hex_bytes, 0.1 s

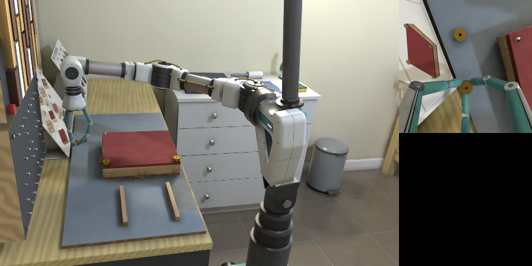R -438 718 1367, 0 100 0, 82 0 -58, 20, tips 0 -14 199, 14 8 199, -16 9 199. Base. Camera 784, 3 43 90, 100 -7 0

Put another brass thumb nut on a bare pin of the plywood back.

8398167268017F9792F8D800800800800800800800800800800800800
